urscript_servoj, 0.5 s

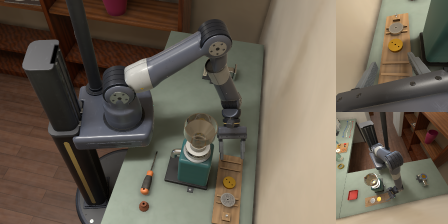R joints -3 66 90 113 -56 150, 484 -146 76, -2 -77 -64, -100 2 1, 72. Torso joints 584. Base. Camera 179 -751 1164, 5 61 -79, 100 -6 1
servoj([-0.0599, 1.1446, 1.5747, 1.9698, -0.9855, 2.6193])
rq_move(87)
set_torso([0.584])
set_base([0.000, 0.000, 0.0000])

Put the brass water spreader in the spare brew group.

servoj([0.1037, 1.2055, 1.4423, 2.0680, -1.0495, 2.5694])
